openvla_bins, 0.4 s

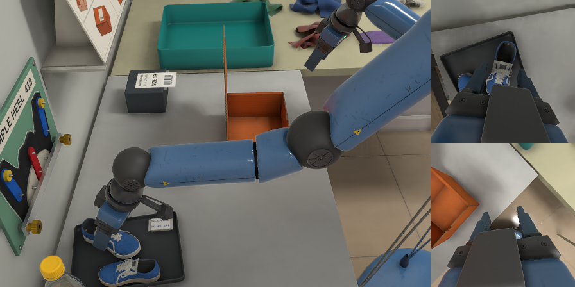R 276 -230 1295, -31 54 79, 58 -54 60, 60. L -222 182 997, -35 61 71, 34 -62 71, 67. Base. Camera 826, -3 -76 -65

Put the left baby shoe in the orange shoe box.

128 128 128 128 128 128 164 125 133 134 128 128 128 183 128 128 128
